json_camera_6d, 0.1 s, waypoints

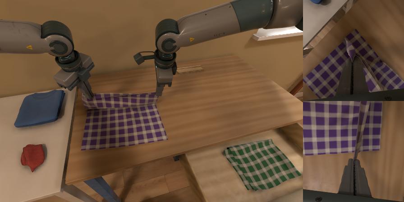R 32 -37 604, -5 54 84, -6 -84 53, 2. L -262 -25 591, -5 54 84, 40 -76 51, 2. Base. Head -6 46. Camera 1379, 0 -70 -72
{"right": {"position": [0.032, -0.037, 0.604], "rotation": [-0.996, 0.025, -0.080, -0.064, -0.842, 0.535], "gripper": 0.002}, "left": {"position": [-0.262, -0.025, 0.591], "rotation": [-0.917, -0.357, 0.177, 0.396, -0.763, 0.511], "gripper": 0.002}, "base": [0.000, 0.000, 0.000], "head": [-0.099, 0.798]}

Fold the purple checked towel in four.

{"right": {"position": [0.038, 0.011, 0.605], "rotation": [-0.996, 0.032, -0.080, -0.069, -0.850, 0.522], "gripper": 0.000}, "left": {"position": [-0.257, 0.024, 0.591], "rotation": [-0.926, -0.348, 0.147, 0.373, -0.777, 0.507], "gripper": 0.000}, "base": [0.000, 0.000, 0.000], "head": [-0.099, 0.794]}
